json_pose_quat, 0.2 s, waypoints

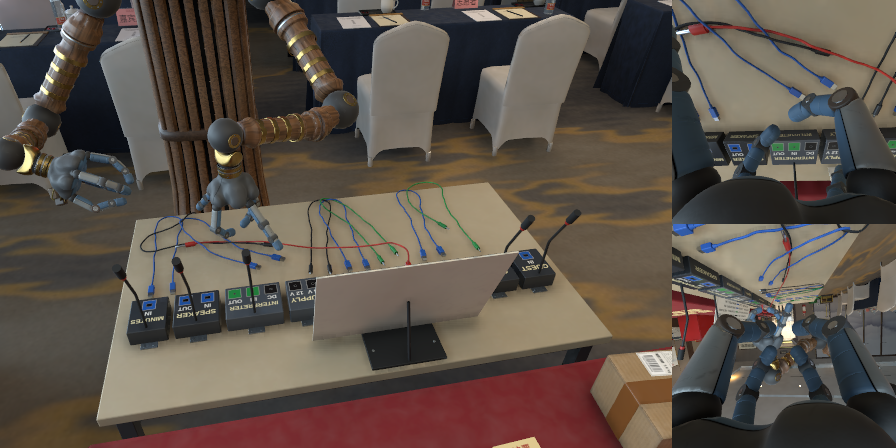R 534 -201 220, 9 90 -43, -60 39 70, 38, tips 0 -29 179, 29 0 179, 0 28 179, -29 0 179. L 644 87 127, 0 -1 -100, -69 73 0, 24, tips 0 22 163, 146 0 157, 0 -22 163, -146 0 157. Base. Camera 1769 147 965, -79 15 -60, 18 98 0
{"right": {"position": [0.534, -0.201, 0.220], "rotation": [0.204, -0.244, 0.809, 0.494], "gripper": 0.038, "thumb": [0.000, -0.029, 0.179], "index": [0.029, 0.000, 0.179], "middle": [0.000, 0.028, 0.179], "ring": [-0.029, 0.000, 0.179]}, "left": {"position": [0.644, 0.087, 0.127], "rotation": [0.003, 0.369, -0.930, 0.002], "gripper": 0.024, "thumb": [0.000, 0.022, 0.163], "index": [0.146, 0.000, 0.157], "middle": [0.000, -0.022, 0.163], "ring": [-0.146, 0.000, 0.157]}, "base": [0.000, 0.000, 0.000]}

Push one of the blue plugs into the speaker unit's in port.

{"right": {"middle": [0.000, 0.029, 0.179]}, "left": {"position": [0.657, 0.108, 0.125], "rotation": [0.000, 0.438, -0.899, 0.001], "ring": [-0.145, 0.000, 0.158]}}
